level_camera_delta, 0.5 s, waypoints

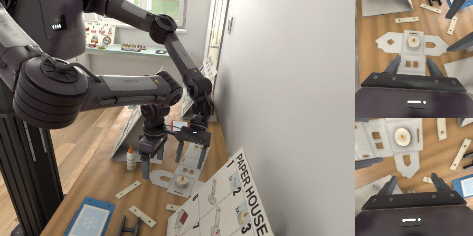R -41 478 573, 0 100 0, -34 0 -94, 94. L 79 499 625, -22 77 -60, -94 0 34, 71. Base. Camera 1280, 4 46 89, 100 -8 0

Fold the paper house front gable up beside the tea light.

L504530498500499500532 B500500500
